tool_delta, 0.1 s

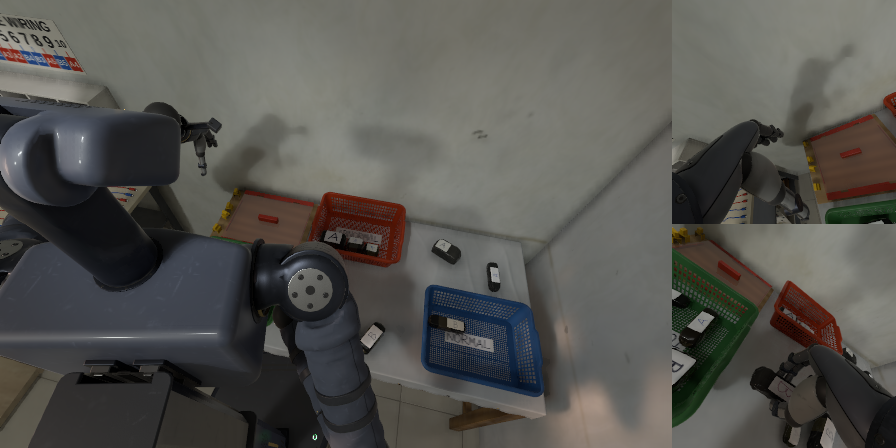R -74 896 367, 0 100 0, 34 0 94, 29, tips 15 23 124, 24 67 126, 7 67 125, -10 41 57, -22 41 51. L -352 613 688, 0 100 0, 1 0 -100, 96, tips 15 12 123, 21 -106 124, 4 -106 125, -13 -107 122, -28 -104 102. Base. Camera 1780, 1 80 60, 100 -2 0

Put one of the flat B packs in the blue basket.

R459514478501500498485t502518496i499491498m500491497r499501499l500500499 L501500500 B500500500
